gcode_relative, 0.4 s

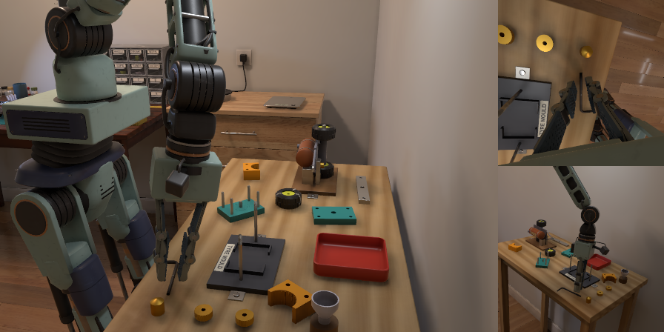R 384 -353 41, -16 -9 -98, -86 -48 18, 20. Base. Camera 664 -919 430, -25 91 -34, 97 26 -1

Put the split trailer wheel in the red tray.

G91 G1 X2.9 Y5.7 Z87.7 A4.5 B-7.4 C11.2 S69.9
